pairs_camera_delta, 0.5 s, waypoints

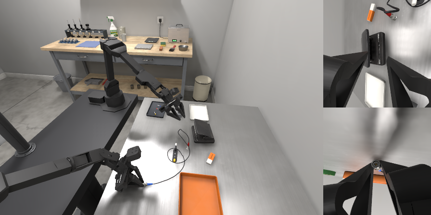R -79 303 598, 70 64 31, -6 -37 93, 13. L 102 48 768, 65 76 10, -59 42 69, 33. Camera 1478, -1 -78 -63

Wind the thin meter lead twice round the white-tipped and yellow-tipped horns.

R: position x=+0 y=+0 z=+1 rotation rx=+0.1 ry=-0.3 rz=-0.1 grip=-10 | L: position x=-25 y=+19 z=-23 rotation rx=+29.7 ry=+41.6 rz=+8.5
